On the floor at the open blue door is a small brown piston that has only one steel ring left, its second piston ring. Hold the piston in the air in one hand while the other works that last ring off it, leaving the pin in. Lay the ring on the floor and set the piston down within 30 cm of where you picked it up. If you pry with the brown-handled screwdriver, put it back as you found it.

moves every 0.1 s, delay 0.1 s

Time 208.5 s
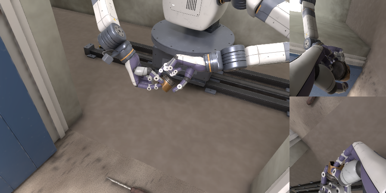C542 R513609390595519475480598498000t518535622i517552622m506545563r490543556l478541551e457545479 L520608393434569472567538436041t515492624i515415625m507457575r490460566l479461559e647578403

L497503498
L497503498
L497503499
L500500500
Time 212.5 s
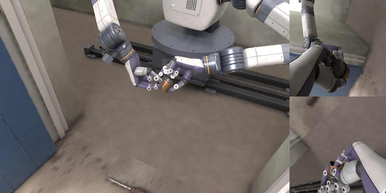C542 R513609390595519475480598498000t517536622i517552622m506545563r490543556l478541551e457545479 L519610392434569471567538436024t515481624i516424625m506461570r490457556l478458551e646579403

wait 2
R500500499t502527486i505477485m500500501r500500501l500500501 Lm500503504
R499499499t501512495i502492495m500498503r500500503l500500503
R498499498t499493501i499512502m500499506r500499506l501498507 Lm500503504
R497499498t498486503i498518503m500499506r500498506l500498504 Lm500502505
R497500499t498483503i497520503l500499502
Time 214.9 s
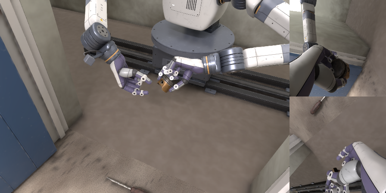C542 R501606384595519475480598498020t534529625i515585625m506544586r490539570l479539560e458549477 L519610392434569472567538436020t516481624i516424625m506468578r490457556l478458551e646580403

Rt520561457i509544477m499598513r493595530l481563537
Rt494549462i509521485m501579481r495587499l480581508
Rt486527479i505508492l489556488
Rt491508496i501500501m500510491r500513490l498520488
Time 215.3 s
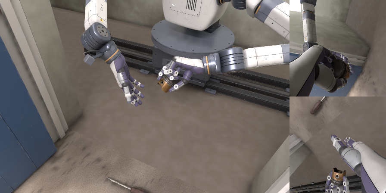C542 R501606384595519475480598498030t564598578i525639602m504648608r483632609l459609597e458549477 L519610392434569472567538436020t516481624i516424625m506468578r490457556l478458551e646580403

Rt498493506i494478517m499480513r500495503l500501499
Rt493479512i491445528m499431520r502456516l502484510
Rt483466511i493422520m501402488r505414496l511442509
Rt471457500i498433505m503423458r507417459l516426479
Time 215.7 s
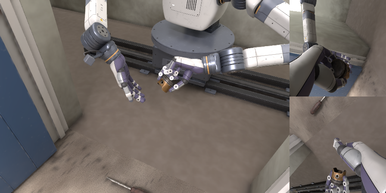C542 R501606384595519475480598498000t554588586i518602625m504601625r484607619l461606598e458549477 L519610392434569472567538436020t516481624i516424625m506468578r490457556l478458551e646580403

Rt472463493i501463497m500464454r506454447l513446459
Rt481477495i500488497m500493478l509481466
Rt492491497i500497499m501498493
Rt496498498m501499497l501500495
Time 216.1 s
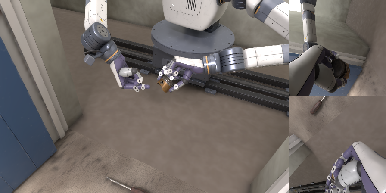C542 R501606384595519475480598498000t525545584i517550625m505545577r490541567l478538564e458549477 L519610392434569472567538436020t516481624i516424625m506468578r490457556l478458551e646580403

R500500501499499499500t499499498l500501496
R501499503496497498500t499499498
R502499507494494497500t499500498l500500499
R503498509492491496500
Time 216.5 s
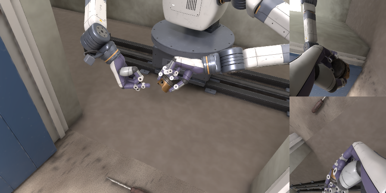C542 R502606385596517477482598494000t523543582i518547624m506544575r490541567l478539560e457550478 L519610392434569472567538436020t516481624i516424625m506468578r490457556l478458551e646580403

R503498511490489495500t499501499
R504497512489488494500
R506497512489489494500
R509497511490490495500
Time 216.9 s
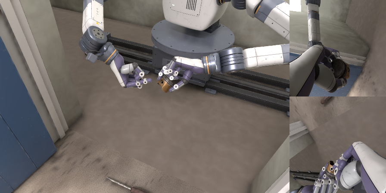C542 R503605390599508489490598481000t522544581i518547624m506544575r490541567l478539560e454554481 L519610392434569472567538436020t516481624i516424625m506468578r490457556l478458551e646580403

R511497509493493497500e497502503
R514497506496496498500
R513498503
R510499501
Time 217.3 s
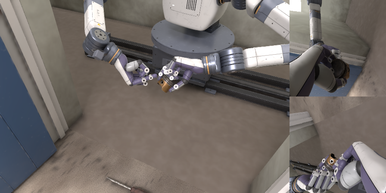C542 R508603394600502499498595469000t522544581i518547624m506544575r490541567l478539560e452556482 L519610392434569472567538436020t516481624i516424625m506468578r490457556l478458551e646580403

R505499501
R502499500
hold
hold
hold
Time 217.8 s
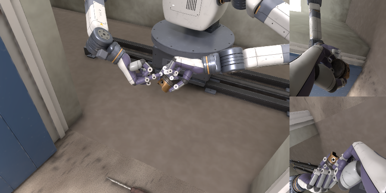C542 R510603394600502499498595469000t522544581i518547624m506544575r490541567l478539560e452556483 L519610392434569472567538436020t516481624i516424625m506468578r490457556l478458551e646580403

R501501500
R503502501501499501500
R504502502502499501500
R504502502
R503502501501500501500
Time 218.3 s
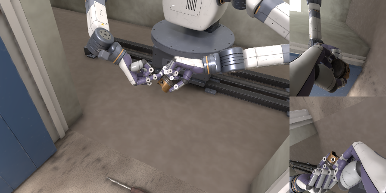C542 R511604395600503500497596471000t522544581i518547624m506544575r490541567l478539560e452556482 L519610392434569472567538436020t516481624i516424625m506468578r490457556l478458551e646580403

R503502500
R502501500
R502502500
hold
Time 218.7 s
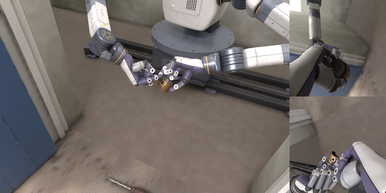C542 R512604395600504500496596472000t522544581i518547624m506544575r490541567l478539560e453555482 L519610392434569472567538436020t516481624i516424625m506468578r490457556l478458551e646580403

R502501500
R501501500
R502501500
R502501500
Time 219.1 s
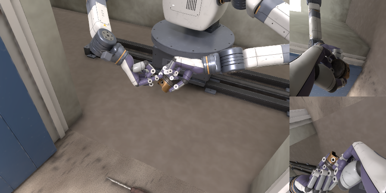C542 R513605395600504500496596472000t522544580i518546624m506544575r490541567l478539560e453556482 L519610392434569472567538436020t516481624i516424625m506468578r490457556l478458551e646580403

R502501500i499502501
R502502500i499503501
R500500500i499504501 L500500500
hold
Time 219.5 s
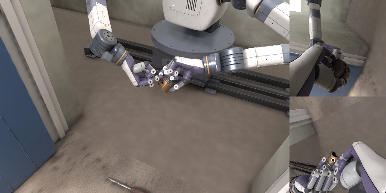C542 R513605395600504500496596472000t522544580i518545624m506544575r490541567l478539560e453556481 L519610392434569472567538436020t516481624i516424625m506468578r490457556l478458551e646580403

Ri499505502
hold
hold
hold
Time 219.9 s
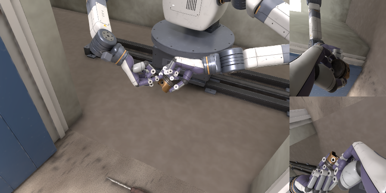C542 R513605395600504500496596472000t522544580i517547624m506544575r490541567l478539560e453556481 L519610392434569472567538436020t516481624i516424625m506468578r490457556l478458551e646580403

R503499501i499504501
R505498501
R506498501i499505502
R507498501i499504501 Lm500496498
R507498501i499506502 Lm500495498
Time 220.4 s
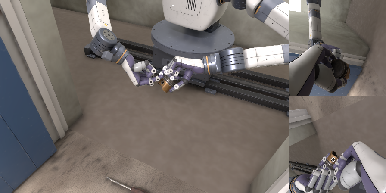C542 R514605395600504499496596472000t522544580i517548624m506544575r490541567l478539560e453555482 L519610392433569472567538436020t516482624i516425625m506468578r490457556l478458551e646580403

Lm500494499
Lm500495501
Ri500501500 Lm500498504
Lm500501506
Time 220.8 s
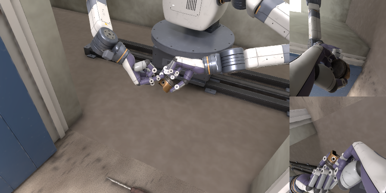C542 R514604395600504499496596472000t522544580i517549625m506544575r490541567l478539560e452555482 L520610392433569472567538436024t517482624i516425625m506463573r490457556l478458551e646580403

R506499501
R509497502i499500500
R511495502i499501501 Lm500502500
R513494503i499500500 Lm500503500
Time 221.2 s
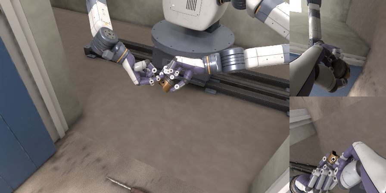C542 R514604395600504499495596472000t522544580i517549625m506544575r490541567l478539560e452555482 L520610392433569472566538436023t518482624i516426625m506465576r490457556l478458551e647580403

R513495503 Lm500503500
Ri500499499 Li505541483m499502503
R510497502i500498499 Lt501454483i505540483m499500505
Ri500497499 Lm499497506
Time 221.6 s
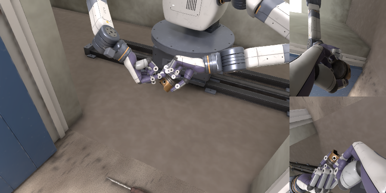C542 R515603395600505498495596471000t522544580i517551625m506544575r490541567l478539560e452554482 L520609393433569472566539436022t519485624i516428624m506468574r490457556l478458551e647579403

hold
hold
R512496503i500497499
R514494503i500496499
